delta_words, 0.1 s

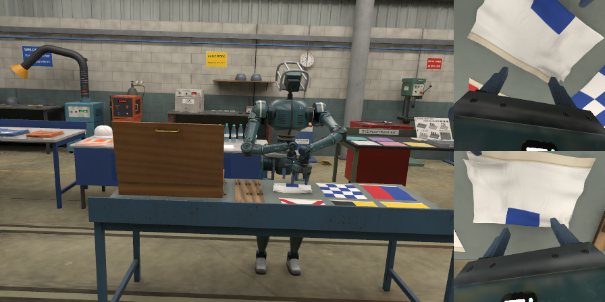R 441 609 2161, -3 99 -12, -97 -5 -24, 83. L 471 606 2027, -8 99 10, 97 5 24, 84. Base. Camera 663, 1 20 98, 100 -3 0

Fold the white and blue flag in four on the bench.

R right 9 down 5 near 10 cw 8 tipright 2 L left 10 down 5 near 1 tipaway 1 cw 7 tipright 1 B500500500
